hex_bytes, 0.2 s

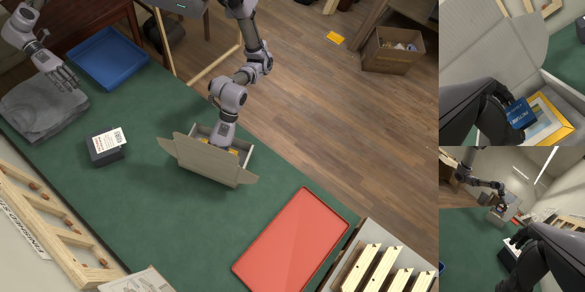R -544 865 681, 27 94 -21, 74 -34 -57, 75, tips 15 2 124, 25 92 125, 5 92 125, -15 92 122, -37 89 109. L 15 941 445, -2 100 -5, 38 5 92, 45, tips 15 -13 124, 23 -73 125, 5 -73 125, -13 -73 122, -32 -67 110. Base. Camera 1047, 3 90 43, 100 -3 0

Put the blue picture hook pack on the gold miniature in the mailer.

80080080080080080038E8008008008008008008008008008008008008008008008007F899F7947FF7FCAEC8008008008008008008008008008008008008008008008017FB800
